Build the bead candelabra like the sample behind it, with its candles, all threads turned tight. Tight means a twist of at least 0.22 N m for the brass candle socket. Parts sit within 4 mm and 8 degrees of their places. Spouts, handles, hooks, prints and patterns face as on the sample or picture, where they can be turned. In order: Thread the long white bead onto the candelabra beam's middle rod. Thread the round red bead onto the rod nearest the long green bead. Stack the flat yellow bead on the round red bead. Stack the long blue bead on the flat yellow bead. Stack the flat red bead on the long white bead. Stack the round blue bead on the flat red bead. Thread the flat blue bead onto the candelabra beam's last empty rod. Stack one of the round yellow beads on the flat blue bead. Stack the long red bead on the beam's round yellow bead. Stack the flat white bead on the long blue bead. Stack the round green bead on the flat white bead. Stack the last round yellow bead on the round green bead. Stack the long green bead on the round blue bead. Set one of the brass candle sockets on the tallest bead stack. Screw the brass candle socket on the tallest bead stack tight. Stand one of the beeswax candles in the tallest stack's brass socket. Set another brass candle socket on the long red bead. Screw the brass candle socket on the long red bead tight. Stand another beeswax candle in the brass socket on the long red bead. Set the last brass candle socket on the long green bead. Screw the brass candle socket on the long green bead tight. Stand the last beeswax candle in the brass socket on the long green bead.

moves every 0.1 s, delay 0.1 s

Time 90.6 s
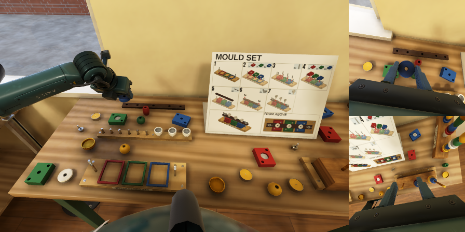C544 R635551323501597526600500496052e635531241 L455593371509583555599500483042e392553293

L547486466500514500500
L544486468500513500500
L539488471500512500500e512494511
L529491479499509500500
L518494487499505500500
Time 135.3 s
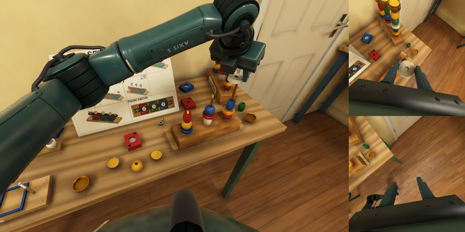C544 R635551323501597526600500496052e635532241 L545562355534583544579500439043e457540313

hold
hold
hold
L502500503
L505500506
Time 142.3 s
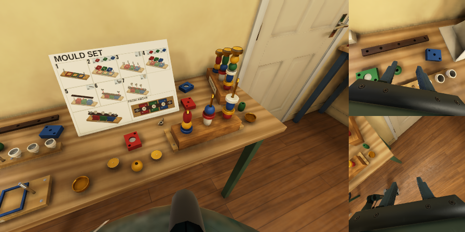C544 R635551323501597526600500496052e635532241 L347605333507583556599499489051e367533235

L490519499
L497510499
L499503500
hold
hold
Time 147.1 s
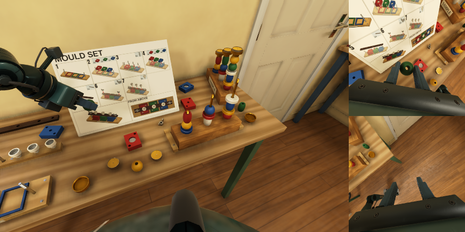C544 R635551323501597526600500496052e635532241 L439580344528583549587500451035e371545261

L556487506500506500500
L556487505500506500500
L556488505500506500500
L556488505500506500500
L556488506500507499500
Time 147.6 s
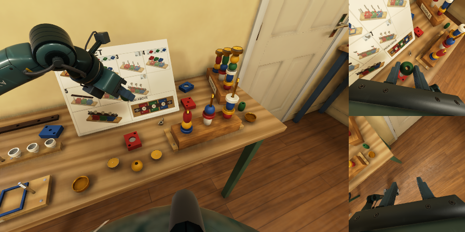C544 R635551323501597526600500496052e635532242 L468573347532583546581500441035e385549286

L556487505500507499500
L556487505500507500500
L556487505500507500500
L556487505500507500500
L556487505500507500500
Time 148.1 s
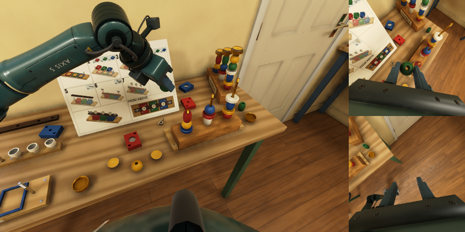C544 R635551323501597526600500496052e635532241 L497567350538583541573500432035e407548304

L556487505500507499500
L556487505501507499500
L556488506501507499500
L555491507500506500500
L551496508500506500500
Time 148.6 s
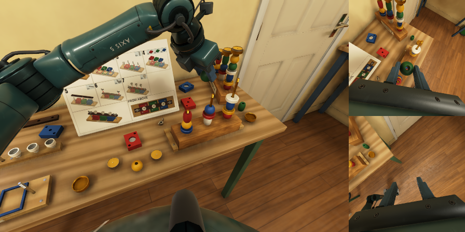C544 R635551323501597526600500496052e635532242 L526560354543583536564500423035e433542313

L546499509501505499500
L532503509501503499500
L518505507
L507505504
hold
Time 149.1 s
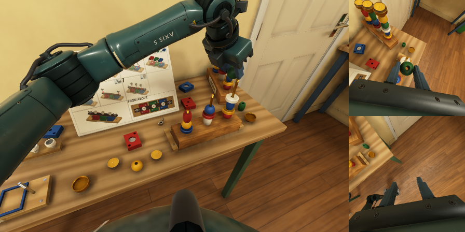C544 R635551323501597526600500496052e635532242 L544561357545583533559500419035e452539314

L500500501
hold
hold
hold
L503500502
L506500504
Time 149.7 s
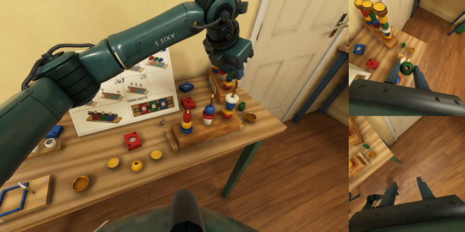C544 R635551323501597526600500496052e635532242 L544561358545583534559500420035e452539314

L511501508
L514501511
L514503510
L510504507500500500500
L505507504
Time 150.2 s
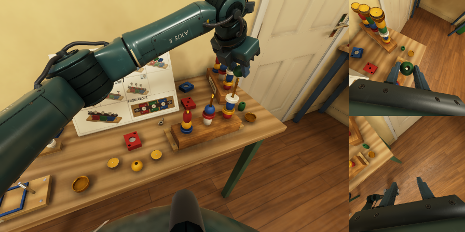C544 R635551323501597526600500496052e635532241 L550562362545583533559500420035e459538313

L501509501
L500510500
L500510500
L500514501
L500519501
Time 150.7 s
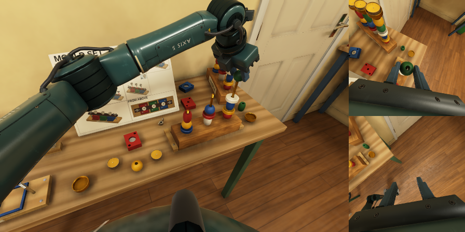C544 R635551323501597526600500496052e635532242 L551567363545583533559500419035e460540313

L500524500
L500526500
L499526500
L500521500
L500514500
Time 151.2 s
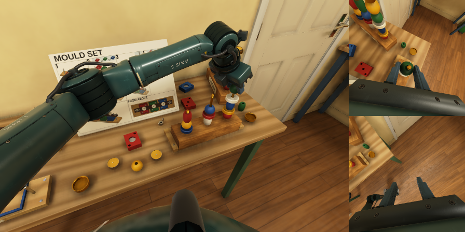C544 R635551323501597526600500496052e635532242 L551579363545583533559500419035e459546313

L500508500
L500504500
hold
hold
R491503500501498500500 L500500500500500500516
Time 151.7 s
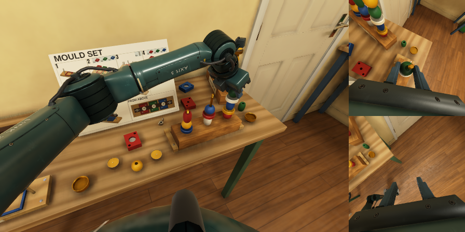C544 R635551323501597526600500496052e635532242 L551583363545583533559500419035e459549312

R480506500502496500500 L499498500
R464511499503494500500 L496493498
R452514499504492500500 L493486495
R445516499505490500500 L487478492
R443517499505490501500 L481471489500499500500
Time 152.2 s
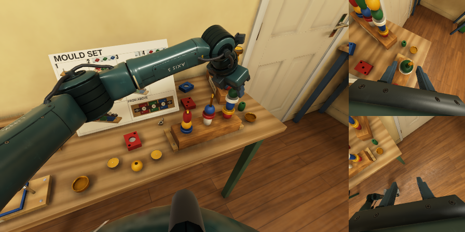C544 R619556323498595531600500506052e636533239 L549579361545583533559500419051e457548313

R443517499504490501500 L473466487500498500500
R443517499504489501500e498497506 L466464485500497500500
R443517500504489501500e498494510 L459467486500496500500
R443517499504489502500 L455472486499495500500
R442517499503490501500 L452478487499495500500
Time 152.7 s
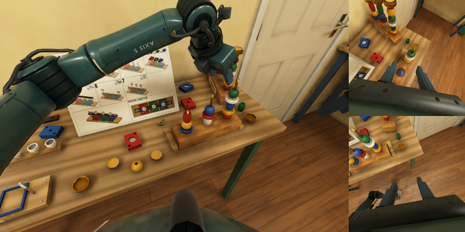C544 R589565322491592537597500524052e636533241 L532562354544582536563500423051e442541314

R443517499503490501500 L450480488500494500500
R443516499503489501500 L448482488500494500500
R443517498503489502500 L448482488500494500500
R442517498502489502500e487492539 L449482487499494500500
R442517499502489502500e482491543 L449482487499494500500
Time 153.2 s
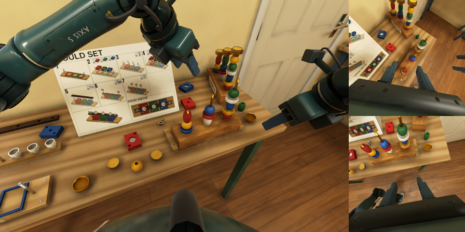C544 R560574320482590539591500542052e632531255 L506552348540582541571500430051e420539311

R443516499502489501500e479493545 L449482487500494501500
R443517498502489502500e474499546 L449482487500494501500
R442516498502489502500e469500547 L449481486500495500500
R442516498503489502500e466502545 L449482486500495500500
R442516498503489502500e461504543 L449482486500495500500
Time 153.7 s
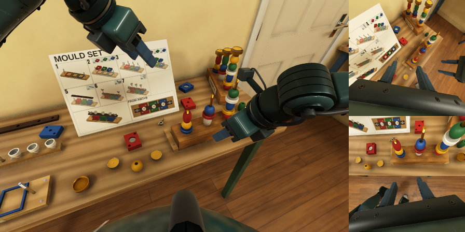C544 R530583319472589537581500559052e620528279 L480542340536582545578500437051e400536300

R443516498502490502500e459507540 L450482487500494500500
R443515498502490502500e455509537 L453483488500494500500
R442515497502489502500e455510532 L459486489500495500500
R442515497502489503500e454513527 L470490492
R443517497502489503500e453515523 L482494495499498500500
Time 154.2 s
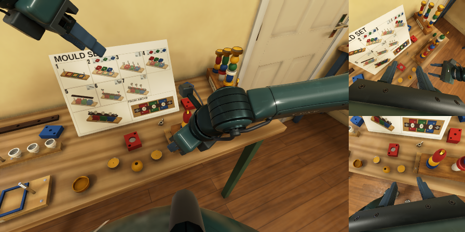C544 R500591318463586534568500573052e597531299 L456533334532582548584500445051e384533286

R444518498502490503500e454517520 L492496498
R447523498502490502500e456518515
R455529498502492502500
R465532499502494502500
R480527499501496502500
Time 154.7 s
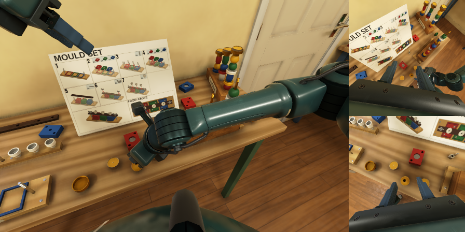C544 R473603316454584530555500584052e573540308 L453532333531582548584500446051e382534282

R492520500
R499510501
hold
hold
hold
hold
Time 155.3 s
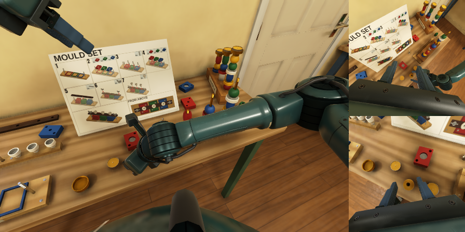C544 R469610316452583529553500585052e568547308 L453532333531582548584500446051e382534283

R500502500
R500505500
R500509500
R500512500
R500515500
R500516500e498507499
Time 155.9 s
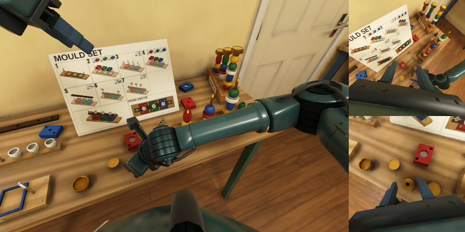C544 R469614316452583529553500585052e568549308 L453532333531582548584500446051e382534283

R500515500
R500512500
R500508499
R500504500
R500502500
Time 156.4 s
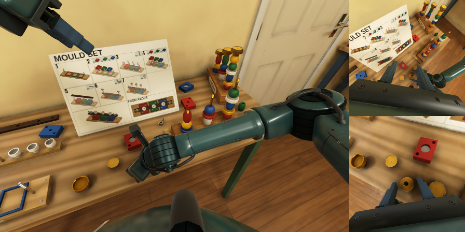C544 R469620316452583529553500585052e567553307 L453532333531582548584500446051e382534283

hold
R500500500500500500478
hold
hold
hold
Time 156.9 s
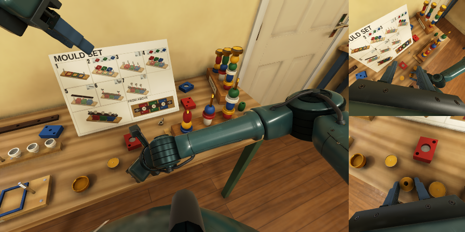C544 R469620316452583529553500585036e567554307 L453532333531582548584500446051e382534283

hold
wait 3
R501491500
R502480500
R506465503
R511455506500501500500e514467502
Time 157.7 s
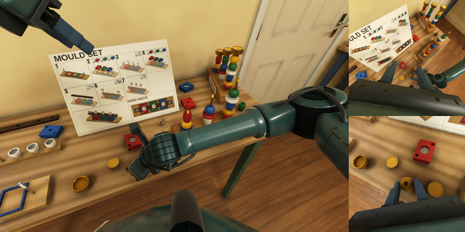C544 R470617316452583529553500585035e568551308 L453532333531582548584500446051e382534283

R520452509500503499500
R529456512500505499500
R539464517500506500500
R545472520500506500500
R548477521500506500500e544482482
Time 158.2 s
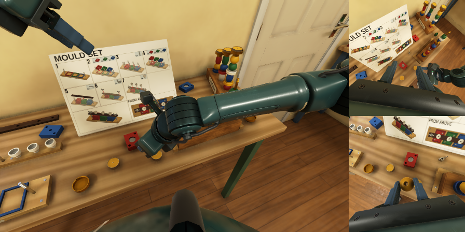C544 R482595321455583533558500582035e581536306 L453533333531582548584500446051e382534283

R548478521500507500500
R549478521499507500500
R549477520499507500500 L500500500
R549476520500507499500
R548476520500508499500
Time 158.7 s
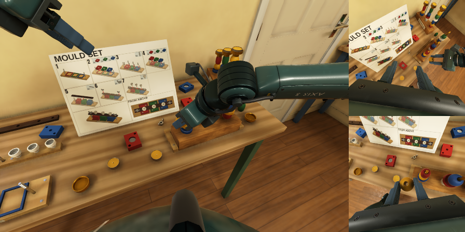C544 R507583332458583537567501574035e603530295 L453533333531582548584500446051e381534282

R548476520500508500500e528490473
R548475520500507500500
R548474519500507500500
R548474518500506499500
R548474517500506499500
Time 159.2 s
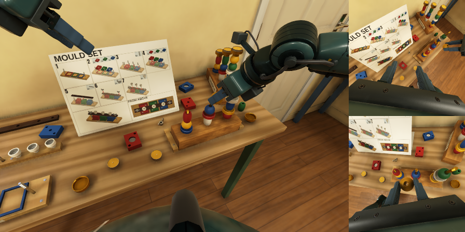C544 R532569343463583543576500565035e617526282 L453533333531582548584500446051e382534283

R546475517500506500500
R540481518500505500500
R531489519500504500500
R517498517
R505505513
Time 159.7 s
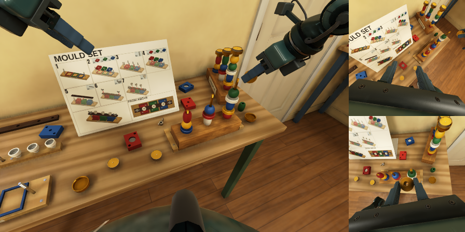C544 R553559352468583546582500558035e623525274 L453533333531582548584500446051e381534283

R499505507500501499500
hold
hold
hold
hold
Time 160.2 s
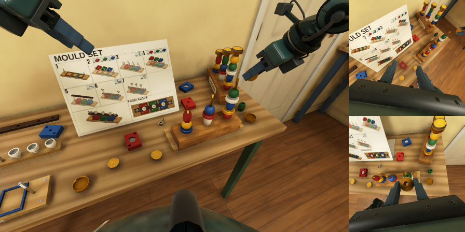C544 R554560356469583546583500556035e622526276 L453533333531582548584500446051e382534283

R498501503e498497502
R495501506e496497505
R492500511e492497510
R489501514e490498513
R489502514e490497512
R491503512
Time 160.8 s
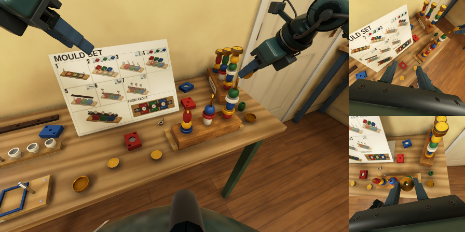C544 R551560360469583546583500556035e619524279 L453532333531582548584500446051e382534283

R496506507
R499508502
R500509500
R500510500
R500513500
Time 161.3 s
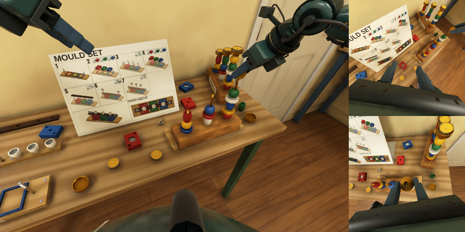C544 R549563363469583546583500556035e616525282 L453532333531582548584500446051e382534283

R500515500
R501516499
R500517499
R500513500
R500508500
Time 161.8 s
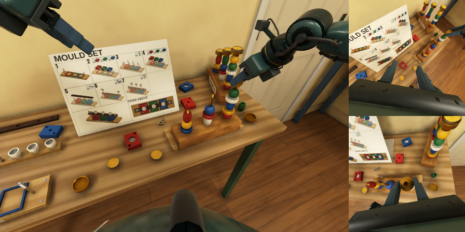C544 R549571363469583546583500556035e617528282 L453532333531582548584500446051e382534283

R500504500
hold
hold
hold
R500499500500500500516
hold
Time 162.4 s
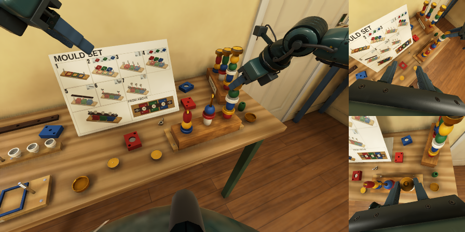C544 R549573363469583546583500556035e617529282 L453532333531582548584500446051e382534283

hold
hold
R501496498
R504489495
R509479490
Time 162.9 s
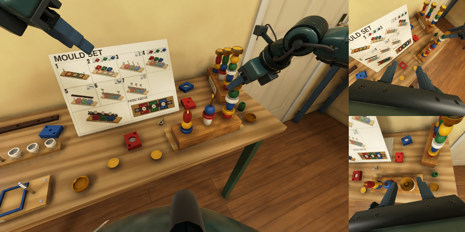C544 R549573362469583546583500556051e617529282 L453532333531582548584500446051e382534283

R515470486
R522471489500501501494
R527482496500502500500
R531501507500503500500
R532519519500503500500
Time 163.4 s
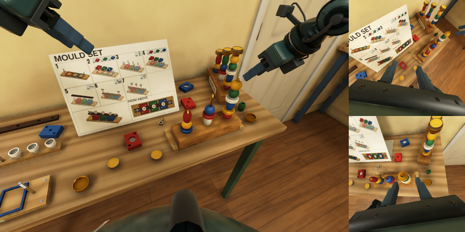C544 R558561358469583547584500555045e622526275 L453532333531582548584500446051e382534283

R529534528499503500500e498509505
R522541532500503500500
R515543534500504500500
R510545535500504500500
R507546536500504499500
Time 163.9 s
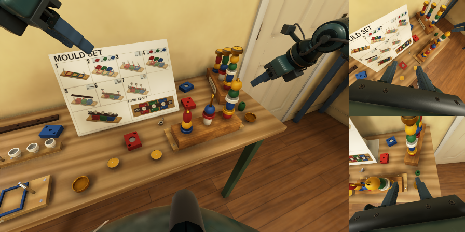C544 R571576372472583548587501550045e620532278 L453532333531582548584500446051e382534283

R505547534501504499500
R504547529501503500500
R503547520501502500500
R501540512
R500528505500501500500
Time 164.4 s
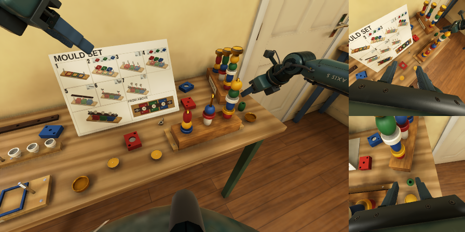C544 R574600387475583550589500545045e610543289 L453532333531582548584500446051e382534283

R500515501
R499506500
hold
hold
hold
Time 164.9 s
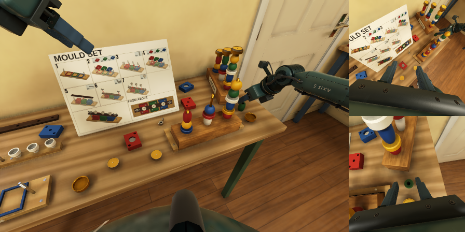C544 R574609389475583550590500544045e608547291 L453532333531582548584500446051e382534283

hold
R501501500
R501504501
R500509502
R499512502
R500515502
R500516501
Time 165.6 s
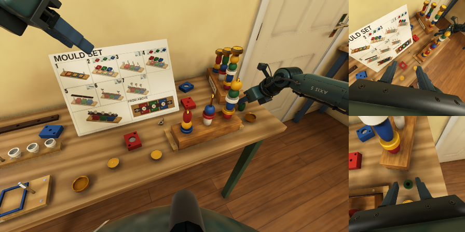C544 R574612389475583550590500544045e607548292 L453532333531582548584500446051e382534283

R500514500
R500511500
R501507500
R500504500
R500502500
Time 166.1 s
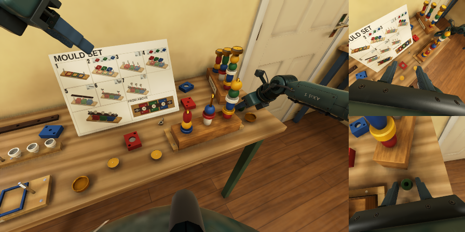C544 R574618390475583550590500544045e605552292 L453532333531582548584500446051e382534283

hold
hold
R500500500500500500479
hold
hold
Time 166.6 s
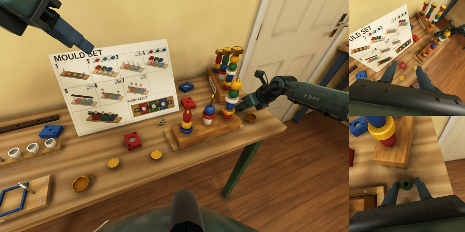C544 R574618390475583550590500544044e605552292 L453532333531582548584500446051e382534283

hold
hold
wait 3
R500492499
R499482498
R499466496
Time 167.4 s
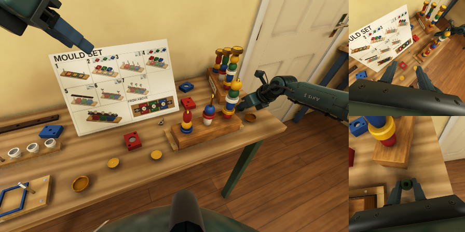C544 R574618390475583550590500544028e606551292 L453532333531582548584500446051e382534283

R499455491e515473491
R497450483
R495453474500500500500
R493461465
R492468458
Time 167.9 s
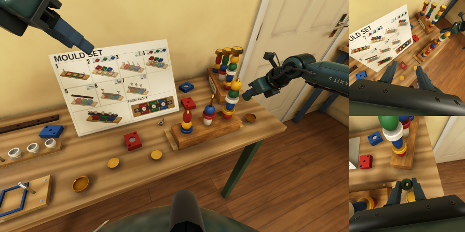C544 R573596383475583550590500544028e614539286 L453533333531582548584500446051e382534283

R489472454500500500500
R484473455
R478474458500500501500
R473474461500500501500
R466474466e502488495
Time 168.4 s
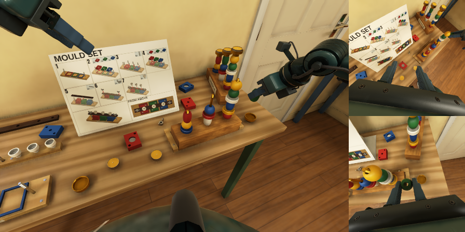C544 R566581360475582551590500544028e625533272 L453532333531582548584500446051e382534283

R461474472e495484505
R455475479
R454477485
R455484492
R460493499
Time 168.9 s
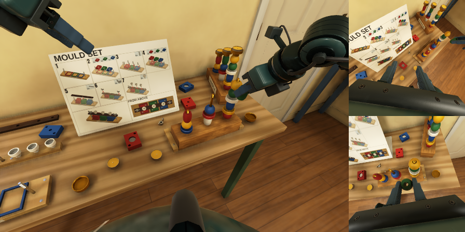C544 R546568346475583551590500544028e621525276 L453532333531582548584500446051e382534283

R472502505
R485506507
R495505505500500500500
R499502502
hold
